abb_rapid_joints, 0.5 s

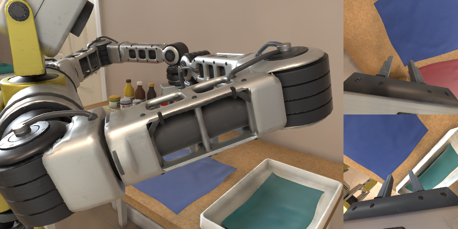R joints 106 15 -95 105 -81 86 11, 380 0 120, 10 -2 -99, 97 -21 10, 42. L joints 105 55 -97 112 96 -87 -46, 429 222 120, 10 -2 -99, -97 21 -11, 42. Torso joints 334. Base. Camera 74 -524 426, 37 87 -33, 92 -39 0
T_ROB_R: MoveAbsJ [106.3,15.3,-95.4,104.9,-80.9,86.1,10.6], vmax, fine, tool0;
T_ROB_R: g_MoveTo 42.0;
T_ROB_L: MoveAbsJ [105.2,55.2,-97.0,111.6,95.9,-87.4,-46.4], vmax, fine, tool0;
T_ROB_L: g_MoveTo 41.9;
Set_torso [333.7];
Set_base [0.0,0.0,0.0];

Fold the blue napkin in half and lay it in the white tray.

T_ROB_R: MoveAbsJ [103.2,14.7,-94.2,101.6,-79.5,86.4,-5.9], vmax, fine, tool0;
T_ROB_L: MoveAbsJ [105.5,61.3,-97.0,121.1,98.6,-90.9,-28.3], vmax, fine, tool0;
